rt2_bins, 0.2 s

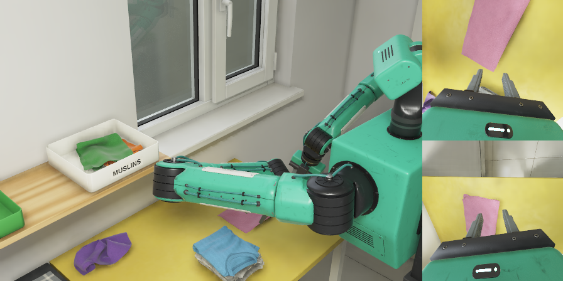R 482 -175 863, 29 2 -96, -92 -25 -29, 46. L 467 59 857, 36 1 -93, -90 -26 -35, 46. Base. Camera -458 1077 1907, 65 -58 -49, -67 -75 0

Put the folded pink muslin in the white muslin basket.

0 139 131 133 125 139 149 148 129 122 133 121 131 149 149 128 128 128
